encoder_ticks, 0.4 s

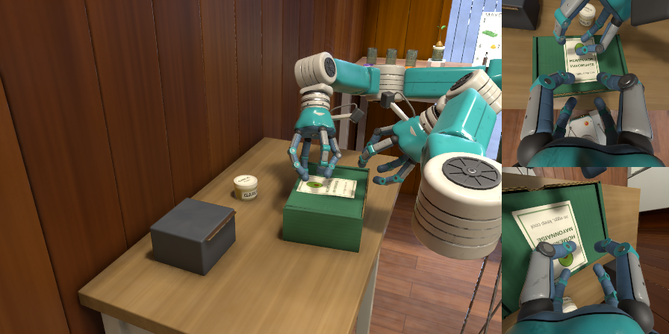R joints 78 38 -50 82 101 -77 33, 523 -38 115, -3 60 -80, 92 32 21, 40, tips 0 -27 123, 26 0 123, 0 26 123, -45 0 126. L joints 89 27 -62 124 -131 98 48, 411 -28 137, 65 -27 -71, 30 -77 56, 46, tips 0 31 123, 29 0 123, 0 -29 124, -29 0 124. Torso joints 370. Base. Camera 537 741 486, 13 -90 -42, -99 -14 -2
2935,2481,1475,2980,3200,1173,2424,40,0,-27,123,26,0,123,0,26,123,-45,0,126,3056,2353,1340,3461,562,3164,2599,46,0,31,123,29,0,123,0,-29,124,-29,0,124,370,0,0,2048

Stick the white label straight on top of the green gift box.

2929,2533,1459,3072,3150,1224,2438,40,0,-28,123,27,0,123,0,27,123,-47,0,126,2984,2555,1414,3541,639,2976,2346,90,0,52,123,52,0,123,0,-52,124,-52,0,124,370,0,0,2048
